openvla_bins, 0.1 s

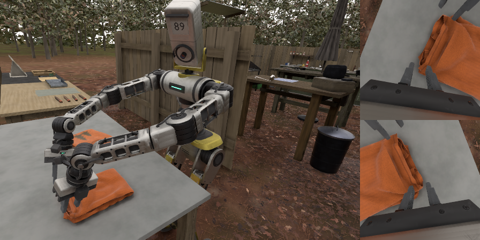R -450 228 750, -5 100 0, -87 -4 -49, 31. L -354 276 638, -40 83 39, 59 -9 80, 31. Base. Camera 1347, 6 -93 -35

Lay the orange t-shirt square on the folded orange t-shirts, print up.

129 125 129 126 137 125 80 130 126 127 135 122 126 79 128 128 128
